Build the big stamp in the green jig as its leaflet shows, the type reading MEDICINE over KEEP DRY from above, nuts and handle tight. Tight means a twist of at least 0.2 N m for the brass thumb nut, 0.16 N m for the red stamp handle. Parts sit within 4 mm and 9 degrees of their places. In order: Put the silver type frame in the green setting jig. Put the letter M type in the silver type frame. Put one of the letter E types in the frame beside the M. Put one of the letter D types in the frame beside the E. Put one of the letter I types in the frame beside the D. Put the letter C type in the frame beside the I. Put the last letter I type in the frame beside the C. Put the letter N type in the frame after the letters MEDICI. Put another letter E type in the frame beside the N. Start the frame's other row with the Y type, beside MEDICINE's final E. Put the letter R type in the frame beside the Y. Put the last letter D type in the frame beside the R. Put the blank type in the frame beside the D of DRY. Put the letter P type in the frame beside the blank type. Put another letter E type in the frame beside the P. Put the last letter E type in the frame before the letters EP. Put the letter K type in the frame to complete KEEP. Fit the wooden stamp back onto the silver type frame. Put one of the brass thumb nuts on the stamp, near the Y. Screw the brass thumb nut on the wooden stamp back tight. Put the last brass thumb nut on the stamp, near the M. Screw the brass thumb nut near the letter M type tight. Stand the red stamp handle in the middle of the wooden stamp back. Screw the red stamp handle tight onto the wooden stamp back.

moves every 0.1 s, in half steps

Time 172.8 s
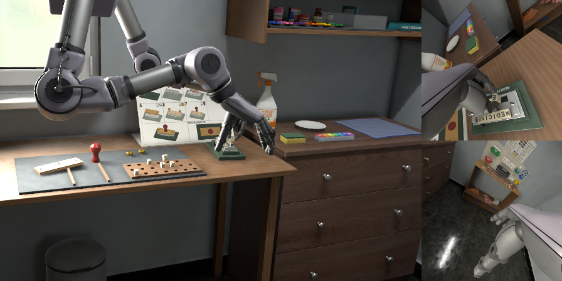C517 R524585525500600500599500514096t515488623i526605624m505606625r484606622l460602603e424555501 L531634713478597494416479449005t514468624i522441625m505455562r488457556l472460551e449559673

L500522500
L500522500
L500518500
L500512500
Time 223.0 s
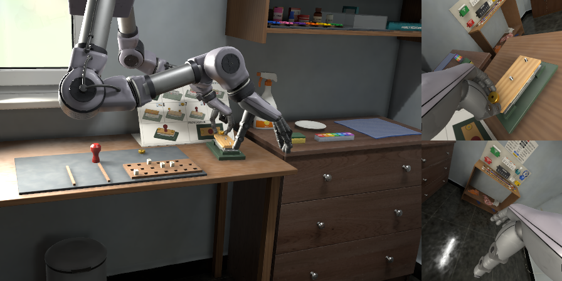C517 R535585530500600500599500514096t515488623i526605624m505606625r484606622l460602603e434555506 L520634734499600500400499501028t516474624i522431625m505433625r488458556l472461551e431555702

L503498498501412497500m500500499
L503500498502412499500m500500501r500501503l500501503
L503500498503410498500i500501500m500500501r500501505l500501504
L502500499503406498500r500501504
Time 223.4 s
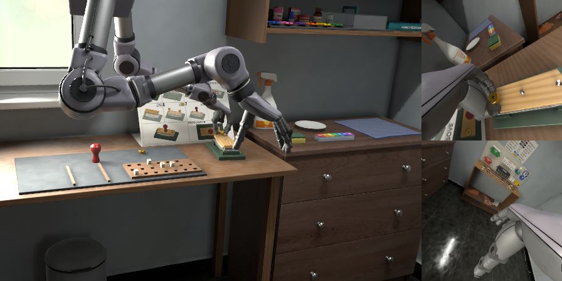C517 R535585530500600500599500514096t515488623i526605624m505606625r484606622l460602603e434555506 L520634734500600499421499439028t516475624i522431626m505433625r488459560l473462554e429561689

L503500501503402501500t499500500r500501504l500501503
L506498501503396501500r500501504l500501503
L504498499503398501500i500501500m500499500r500501504l500501503
L503498501503394501500r500500503l500500503
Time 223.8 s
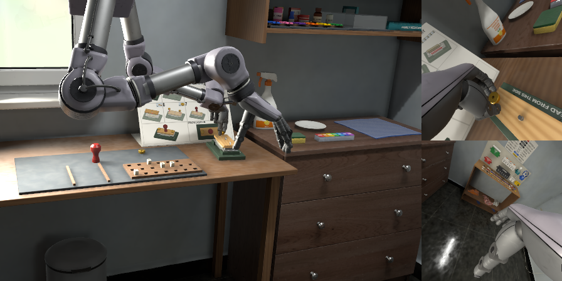C517 R535585530500600500599500514096t515488623i526605624m505606625r484606622l460602603e434555506 L520635734500600499485499401028t515475624i522432626m505432625r489460565l473463558e441564679

L503498501503392501500
L503498501501394502500r500500501
L503498501501396502500
L503498501501404502500
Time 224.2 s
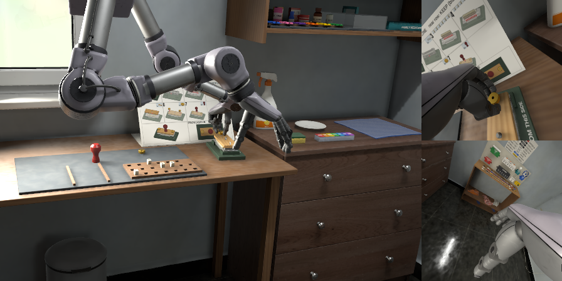C517 R535585530500600500599500514096t515488623i526605624m505606625r484606622l460602603e434555506 L521635734501600500559500420028t515475624i522432626m505432625r489460566l473462560e465557678

L502498499499434503500
L500496500499472503500
hold
hold
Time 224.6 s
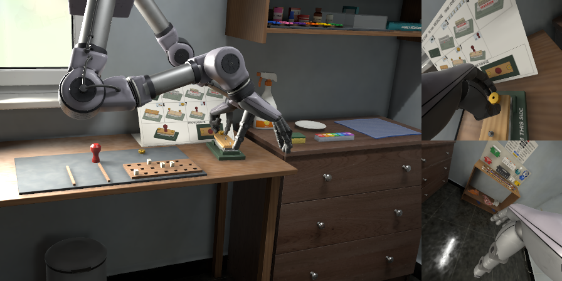C517 R535585530500600500599500514096t515488623i526605624m505606625r484606622l460602603e434555506 L520634734500600500575500434028t515475624i522432626m505432625r489460566l473462560e476550680

hold
hold
Lt500498500i500504500m500503500
L500500500500502500500t500496500i499507500m500505500
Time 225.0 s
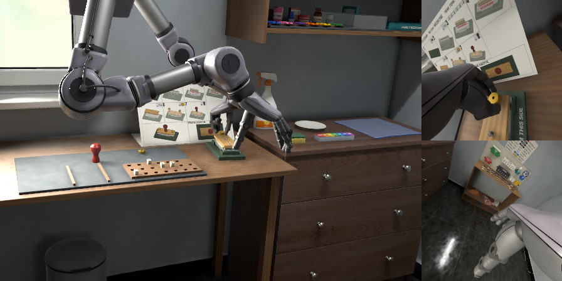C517 R535585530500600500599500514096t515488623i526605624m505606625r484606622l460602603e434555506 L521634734500600500575500433025t515474624i522434626m505433625r489460566l473462560e477550680

L501500502500510500500t500496500m500505500
L500500500500520500500t500499500i500502499m500505500
L500502500500538500500t500501500m500505500
L500502500500568500500t500493498i499507498m500502498
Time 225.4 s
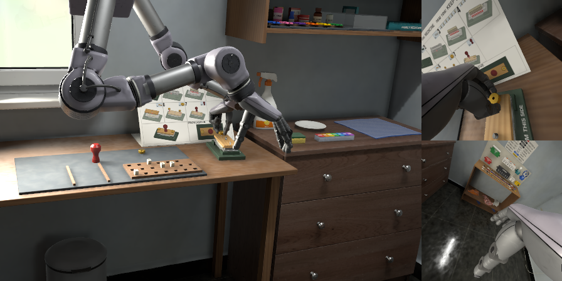C517 R535585530500600500599500514096t515488623i526605624m505606625r484606622l460602603e434555506 L521634735499600500563500422021t515473624i522436626m505438626r489460566l473462560e471554679

L501502497501594497500t501484495i499511497m500505497r500500497l500500498
L501500497501606497500t502476492i499515496m500508496
L499500498500608500500r500500497l500500497
L500500500500608500500r500500497
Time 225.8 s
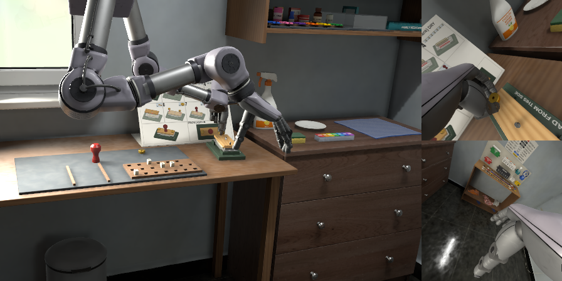C517 R535585530500600500599500514096t515488623i526605624m505606625r484606622l460602603e435555506 L521634734499600500482500402018t514470624i522437626m505439625r489460563l473462557e447563678

L499500498499610498500t503479493i499515495l500500498
L497500499498606497500r500500497l500500498
L497500499498604497500
L500500500499594498500r500499497l500500498
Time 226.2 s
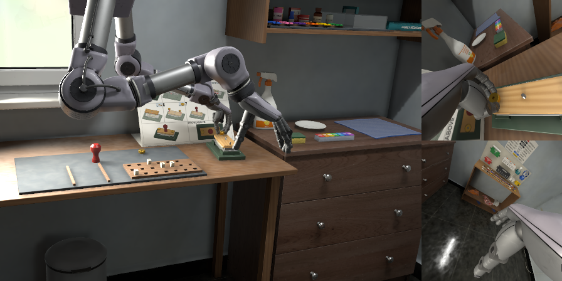C517 R535585530500600500599500514096t515488623i526605624m505606625r484606622l460602603e435555506 L520634734500600501423500437018t514470624i522437626m505439625r489460559l473462555e430562687

L500500500499588498500
L497502499497584499500m500508496r500499498l500499498
L498502501498584501500
L497502502498586501500
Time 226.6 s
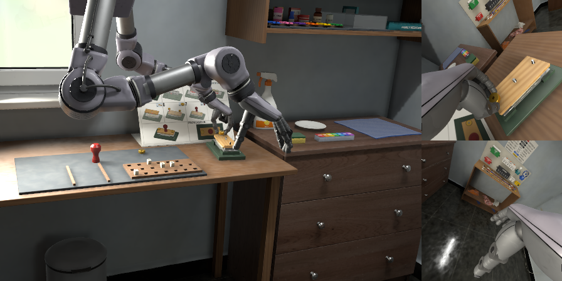C517 R535585530500600500599500514096t515488623i526605624m505606625r484606622l460602603e434555506 L520634734500600501400500506017t514470624i522437626m505439624r488459557l473461553e429557699

L497500502497592502500r500499499l500499499
L497500502497590502500
L497500502498586501500
L497500502498578501500
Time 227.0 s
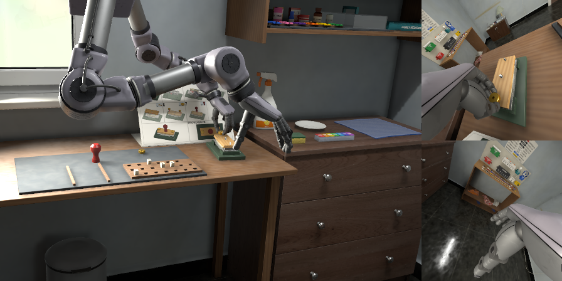C517 R535585530500600500599500514096t515488623i526605624m505606625r484606622l460602603e434555506 L520634734501600501420500560017t515470624i522437626m505439624r488458556l472461552e445550708

L498500501497568502500
L497498499497542502500
L497498499
Lt503482495i499514496m500506498r500499500l500499499
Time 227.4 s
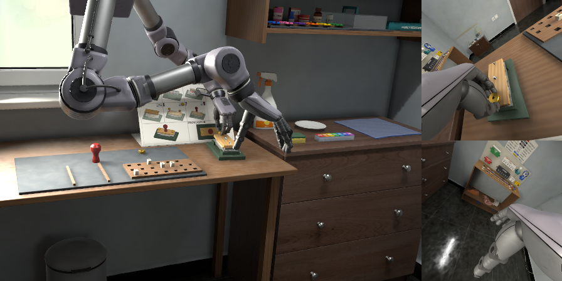C517 R535585530500600500599500514096t515488623i526605624m505606625r484606622l460602603e434555506 L520634734501600500444501583018t514470624i522437626m505439624r488458556l472461552e461544708

Lt503484495i499513496m500505498
Lt502487496i499510497m500504498
L497500499500496500500t501495499i500503499m500502499
L497500499500490500500t499500500i500499500m500500499r500501500l500501501
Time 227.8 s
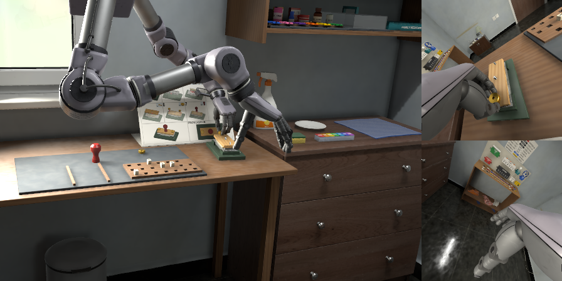C517 R535585530500600500599500514096t515488623i526605624m505606625r484606622l460602603e434555506 L520634734501600500442501582019t514472624i522436626m505438625r488457556l472460551e460545708

L497502499500476500500t500501500
L497502499501456502500i500499500m500499500
L496502501501428502500t501500500
L497500499500406500500t501502500i500497500m500498500
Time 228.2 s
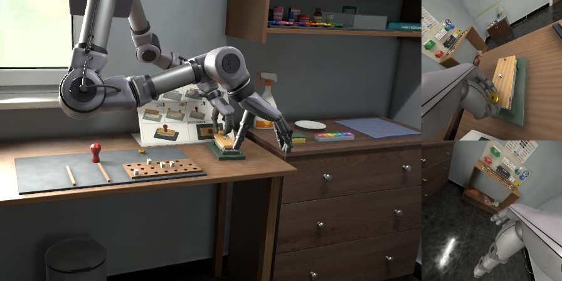C517 R535585530500600500599500514096t515488623i526605624m505606625r484606622l460602603e434555506 L520635734499600501414499551023t514473624i522434626m505435625r488458556l472461552e445550708

L497500499499402498500m500498500
L499500498501406497500t500501500i500497500m500499499
L502498499501412497500i500499500m500501499
L503498498501412497500
